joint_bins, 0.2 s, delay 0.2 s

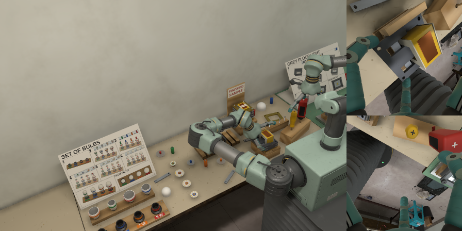R joints 130 56 -115 121 -100 106 -64, 390 -279 274, 0 0 -100, -1 -100 0, 142, tips 0 -112 126, 62 35 146, -61 35 146. L joints 94 24 -106 107 -99 53 -24, 450 -43 112, -1 -50 -87, 1 -87 50, 136, tips 0 112 126, 54 -24 148, -53 -24 148. Torso joints 350. Base. Camera -520 794 1344, 72 -28 -63, -44 -89 -12

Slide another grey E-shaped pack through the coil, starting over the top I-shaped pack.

128 128 128 128 128 128 128 255 128 128 128 128 128 128 128 128 128 128 127 128 128 127 128 129 217 128 128 128 128 128 128 128 128 128 128 128 128 128
